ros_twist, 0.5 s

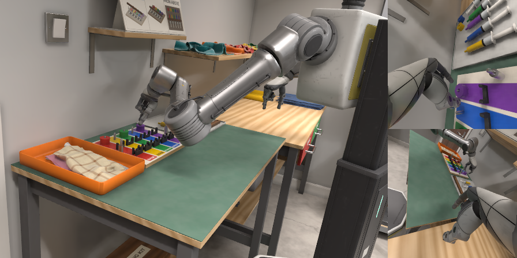R 408 -223 130, 0 0 -100, 34 94 0, 47, tips 12 8 134, 16 94 136, 7 47 81, -11 43 71. L 645 342 60, 20 32 -93, -85 53 0, 28, tips 13 -20 134, 16 -81 135, 7 -47 80, -11 -44 71. Base. Camera -400 1083 434, 68 -68 -29, -68 -73 11

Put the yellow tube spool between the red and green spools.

right_twist: {linear: {x: 0.000, y: 0.000, z: 0.000}, angular: {x: 0.00, y: 0.00, z: 0.00}}
right_gripper: {position: 0.047}
right_thumb: {thumb_x: 0.000, thumb_y: 0.000, thumb_z: 0.000}
right_index: {index_x: 0.000, index_y: 0.000, index_z: 0.000}
right_middle: {middle_x: 0.000, middle_y: 0.000, middle_z: 0.000}
right_ring: {ring_x: 0.000, ring_y: 0.000, ring_z: 0.000}
left_twist: {linear: {x: 0.052, y: -0.102, z: 0.052}, angular: {x: 0.00, y: 0.00, z: -0.02}}
left_gripper: {position: 0.028}
left_thumb: {thumb_x: 0.000, thumb_y: 0.000, thumb_z: 0.000}
left_index: {index_x: 0.000, index_y: 0.000, index_z: 0.000}
left_middle: {middle_x: 0.000, middle_y: 0.000, middle_z: 0.000}
left_ring: {ring_x: 0.000, ring_y: 0.000, ring_z: 0.000}
cmd_vel: {linear: {x: 0.000, y: 0.000}, angular: {z: 0.000}}
